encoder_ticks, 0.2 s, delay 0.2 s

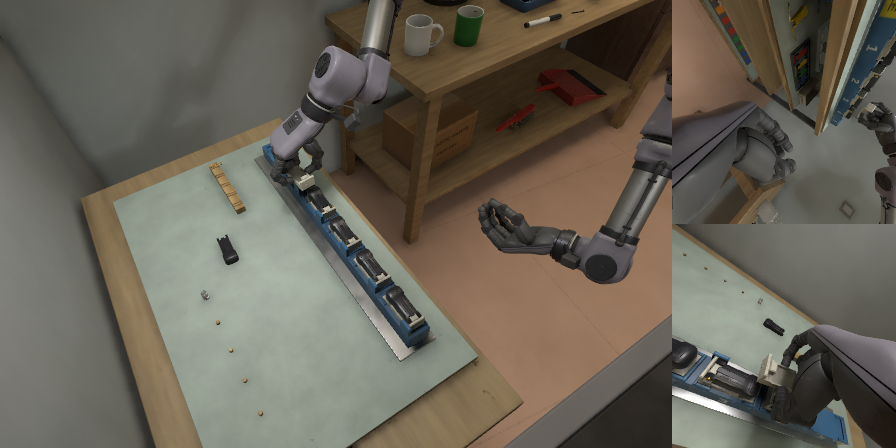R joints -46 22 105 -28 -40 82, 194 -434 95, 3 1 -100, 71 -70 1, 14, tips 15 26 108, 23 65 110, 5 44 63, -12 42 56, -28 39 51. L joints -6 -9 46 63 -86 21, 100 -61 41, -45 -80 40, -11 50 86, 10, tips 15 -34 124, 22 -59 125, 5 -59 125, -12 -60 122, -31 -61 110. Torso joints 661. Base. Camera 716 -111 707, -56 -27 -78, -37 93 -5
1523,2296,3239,1732,1588,2986,14,15,26,108,23,65,110,5,44,63,-12,42,56,-28,39,51,1977,1943,2568,2764,1069,2289,10,15,-34,124,22,-59,125,5,-59,125,-12,-60,122,-31,-61,110,661,0,0,2048

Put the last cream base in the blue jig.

1521,2300,3239,1733,1589,2989,0,16,33,106,23,56,106,5,44,63,-12,42,57,-27,39,52,1976,1942,2566,2763,1070,2287,10,15,-35,124,22,-59,125,5,-59,125,-12,-60,122,-31,-61,110,661,-20,-28,2033
